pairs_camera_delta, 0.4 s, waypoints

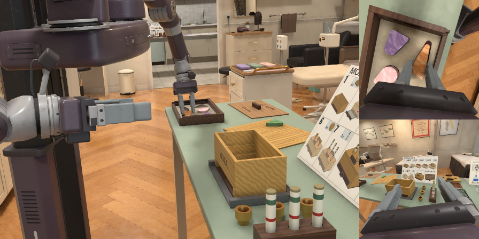R -76 -18 642, 93 -8 37, 38 10 -92, 94. L 34 -38 1593, 12 99 -5, -98 11 -17, 35. Base. Camera 430, -5 -96 -27

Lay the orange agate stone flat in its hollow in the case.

R: position x=+1 y=-1 z=+2 rotation rx=-0.1 ry=+0.0 rz=+0.1 | L: position x=+0 y=+8 z=+2 rotation rx=+0.3 ry=-0.1 rz=+0.2 grip=+15
